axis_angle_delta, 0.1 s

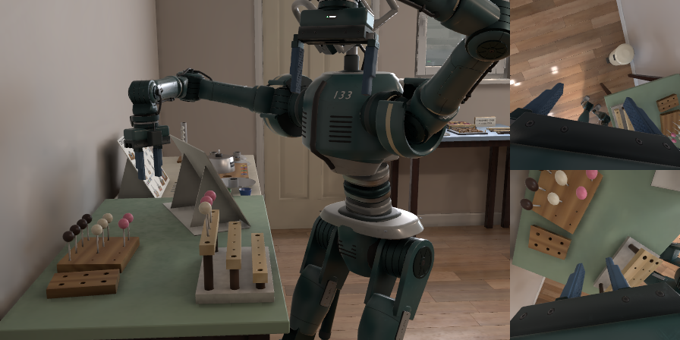R 462 -293 260, -1 3 -100, -99 -13 0, 40. L 451 352 508, 20 8 -98, 42 -91 1, 110. Base. Camera 1102 1010 567, -59 -78 -21, -80 60 -2

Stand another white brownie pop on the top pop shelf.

right position: 2.9 -3.9 -2.6; rotation: -0.53 -0.23 -0.81 1.2
left position: 0.0 0.0 0.0
base: 0.0 0.0 0.0
